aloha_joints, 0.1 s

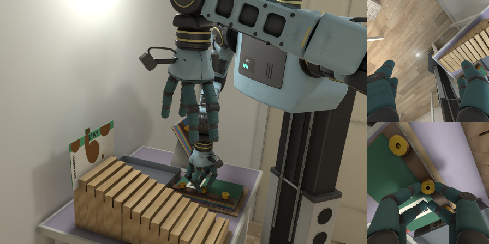R joints -21 47 -47 129 11 -80 46, 170 -171 62, 0 0 -100, 97 22 0, 18, tips 18 -17 131, 19 18 131, -19 6 127, -19 -8 127. L joints 98 58 -80 115 -79 104 -31, 415 217 444, 0 0 -100, 0 -100 0, 112, tips 19 66 131, 19 -66 131, -19 -66 131, -19 66 131. Torso joints 852. Base. Camera 681 778 663, -39 -86 -33, -92 40 6
[1.711, 1.015, -1.394, 2.007, -1.374, 1.807, -0.550, 1.00, 0.019, 0.066, 0.131, 0.019, -0.066, 0.131, -0.019, -0.066, 0.131, -0.019, 0.066, 0.131, -0.373, 0.813, -0.820, 2.251, 0.199, -1.396, 0.811, 0.16, 0.018, -0.017, 0.131, 0.019, 0.018, 0.131, -0.019, 0.006, 0.127, -0.019, -0.008, 0.127, 0.852, 0.000, 0.000, 0.000]

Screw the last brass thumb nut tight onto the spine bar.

[1.710, 1.016, -1.394, 2.006, -1.375, 1.806, -0.551, 1.00, 0.019, 0.066, 0.131, 0.019, -0.066, 0.131, -0.019, -0.066, 0.131, -0.019, 0.066, 0.131, -0.561, 0.689, -0.658, 2.265, 0.104, -1.412, 1.313, 0.03, 0.018, -0.010, 0.128, 0.018, 0.006, 0.126, -0.019, 0.005, 0.127, -0.019, -0.008, 0.127, 0.852, 0.000, 0.000, 0.000]
